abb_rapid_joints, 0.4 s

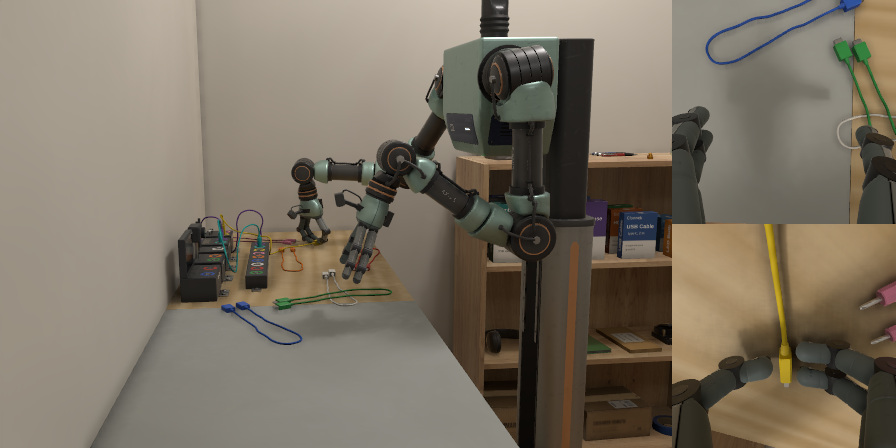R joints 14 37 76 28 -101 44, 438 -518 807, -16 -11 -98, 60 -80 -1, 18, tips 0 -18 128, 12 17 130, -12 18 130. L joints -9 -1 136 -1 -102 89, 417 236 914, 41 0 -91, 0 -100 0, 126, tips 0 75 145, 12 -74 147, -12 -74 147. Torso joints 737. Base. Camera 555 1551 1228, -8 -98 -17, -100 9 -1
T_ROB_R: MoveAbsJ [14.2,37.0,76.4,28.3,-101.4,44.0], vmax, fine, tool0;
T_ROB_R: g_MoveTo 18.0;
T_ROB_R: Set_thumb [0.0,-17.6,127.7];
T_ROB_R: Set_index [11.5,17.4,129.6];
T_ROB_R: Set_middle [-11.5,17.6,129.7];
T_ROB_L: MoveAbsJ [-9.4,-1.3,135.9,-1.2,-102.3,89.0], vmax, fine, tool0;
T_ROB_L: g_MoveTo 126.1;
T_ROB_L: Set_thumb [0.0,75.1,145.4];
T_ROB_L: Set_index [11.5,-74.1,146.5];
T_ROB_L: Set_middle [-11.5,-74.1,146.5];
Set_torso [736.6];
Set_base [0.0,0.0,0.0];

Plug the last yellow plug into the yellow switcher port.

T_ROB_R: MoveAbsJ [14.2,36.3,75.1,27.4,-100.0,43.6], vmax, fine, tool0;
T_ROB_R: g_MoveTo 19.5;
T_ROB_R: Set_thumb [0.0,-18.9,129.4];
T_ROB_R: Set_index [11.5,18.0,130.2];
T_ROB_R: Set_middle [-11.5,17.3,130.4];
